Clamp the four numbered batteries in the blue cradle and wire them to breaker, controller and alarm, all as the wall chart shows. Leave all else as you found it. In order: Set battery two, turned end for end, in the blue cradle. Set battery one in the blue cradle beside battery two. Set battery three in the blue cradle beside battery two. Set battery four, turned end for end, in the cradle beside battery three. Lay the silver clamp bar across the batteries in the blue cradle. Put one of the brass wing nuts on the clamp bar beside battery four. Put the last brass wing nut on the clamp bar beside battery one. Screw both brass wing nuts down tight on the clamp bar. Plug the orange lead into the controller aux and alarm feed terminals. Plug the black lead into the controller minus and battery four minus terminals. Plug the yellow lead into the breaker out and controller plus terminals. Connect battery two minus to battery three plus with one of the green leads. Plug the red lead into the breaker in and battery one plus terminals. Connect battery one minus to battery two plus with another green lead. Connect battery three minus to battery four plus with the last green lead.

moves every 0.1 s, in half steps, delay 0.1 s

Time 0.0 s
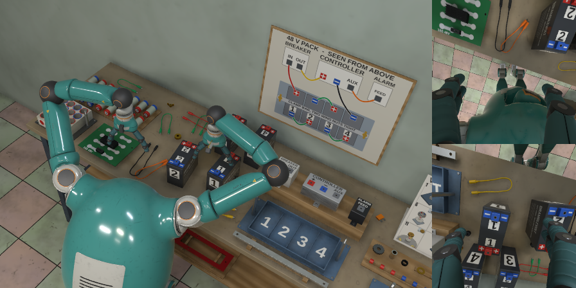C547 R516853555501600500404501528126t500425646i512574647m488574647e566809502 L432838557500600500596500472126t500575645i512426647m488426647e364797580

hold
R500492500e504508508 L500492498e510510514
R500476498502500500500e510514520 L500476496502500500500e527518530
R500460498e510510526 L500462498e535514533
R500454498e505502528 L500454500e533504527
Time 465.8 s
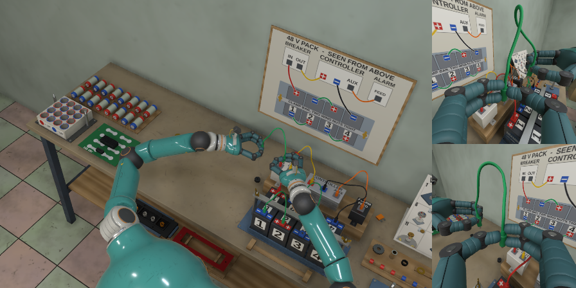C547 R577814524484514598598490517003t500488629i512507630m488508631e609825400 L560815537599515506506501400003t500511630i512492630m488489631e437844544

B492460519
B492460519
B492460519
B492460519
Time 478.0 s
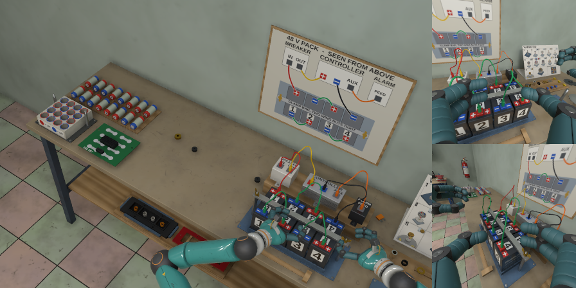C547 R624829453457529585587490548050t500466631i512533632m488533632e701822351 L582829469576522562563501423050t500534630i512467632m488467632e475857441

hold
hold
hold
hold
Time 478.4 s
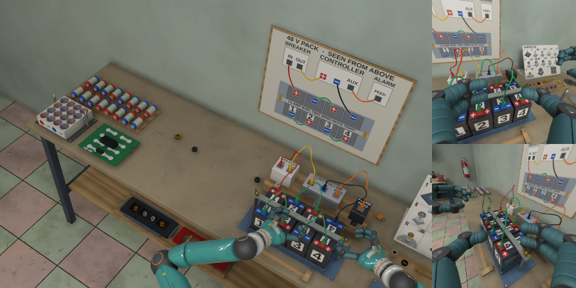C547 R624829453457529585587490548050t500466631i512533632m488533632e701822351 L582829469576522562563501423050t500534630i512467632m488467632e475857441

done
